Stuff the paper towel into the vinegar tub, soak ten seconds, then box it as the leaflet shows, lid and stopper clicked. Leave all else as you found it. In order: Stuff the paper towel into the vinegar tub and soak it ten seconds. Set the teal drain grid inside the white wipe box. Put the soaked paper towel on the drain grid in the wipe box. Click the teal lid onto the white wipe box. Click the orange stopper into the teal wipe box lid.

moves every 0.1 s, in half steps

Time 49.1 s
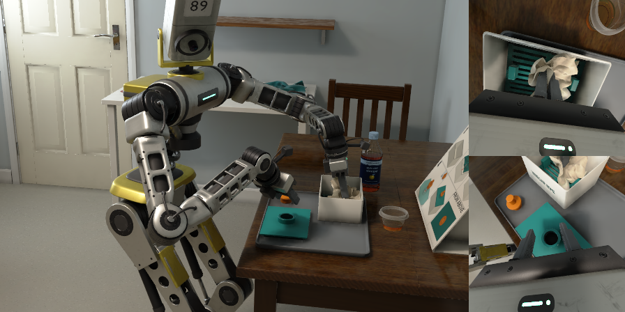C519 R539662640546571554576500435050e461650570 L585671665525597495482500402004e557621738

L500534500
L500522500
L500510500
L500502500
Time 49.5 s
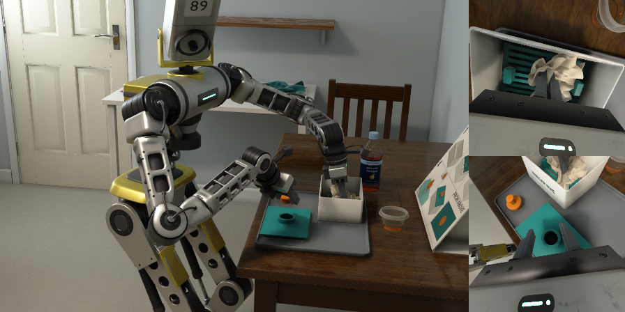C519 R539662640546571554576500435050e461650570 L585675665525597495482500402004e557623738

hold
R500500500500500500522 L500500500500500500527
R500508500
R500522500
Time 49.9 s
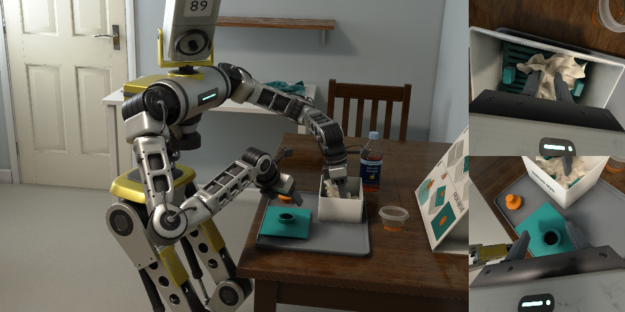C519 R539664640546571554576500435072e461650570 L585675665525597495482500402031e557623738

R500540498 L498490500
R500554498 L494478501
R500554500 L489460502
R500542500 L485444503
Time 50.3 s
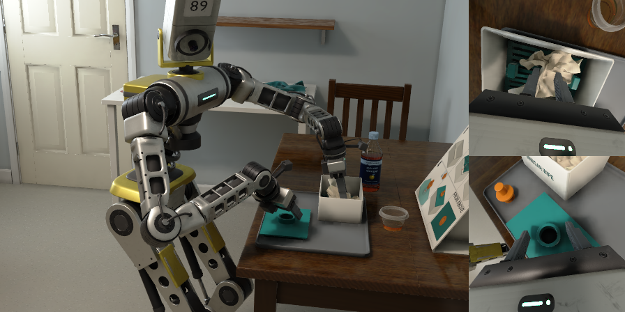C519 R539674640546571554576500435072e457652571 L583669665525597495482500402031e557621739

R500526498 L483432503
L483430505
L485440503
L489458502
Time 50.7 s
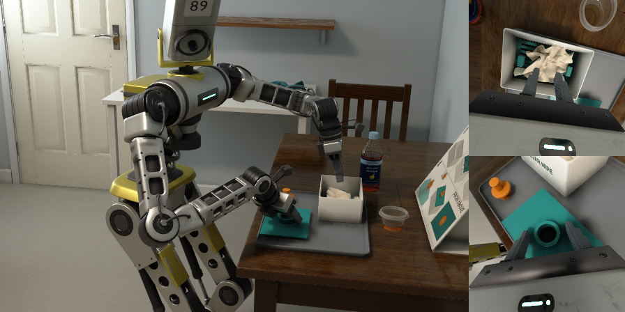C519 R539676640546571554576500435072e456653572 L580655666525597495482500402031e559617739

L494476501
hold
hold
hold
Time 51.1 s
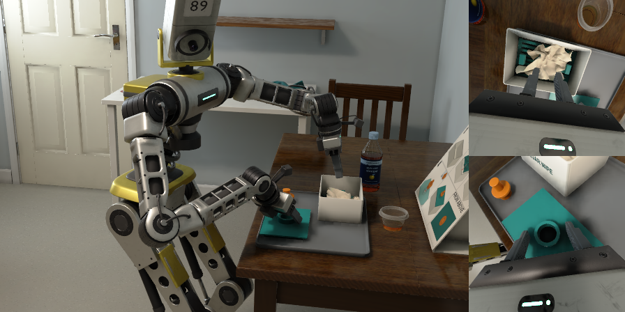C519 R539676640546571554576500435072e456653571 L579653666525597495482500402031e559615739

R500500500500500500460
R500500500500500500460
R500500500500500500460
R500500500500500500490
